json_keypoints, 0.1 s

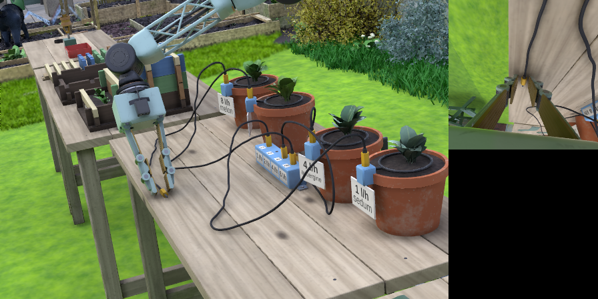R 1106 3 29, -2 57 -82, -100 -3 0, 30. Base. Camera 1407 1618 686, -27 -90 -34, -94 32 -12
{"arm": {"points": [1107.8, -65.6, 127.2, 1130.7, 3.9, 28.9, 1081.2, 2.6, 29.0]}, "base": [0.0, 0.0, 0.000]}

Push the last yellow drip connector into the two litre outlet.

{"arm": {"points": [1107.7, -65.4, 126.4, 1115.8, 3.7, 28.1, 1095.8, 3.2, 28.1]}, "base": [0.0, -0.2, 0.000]}
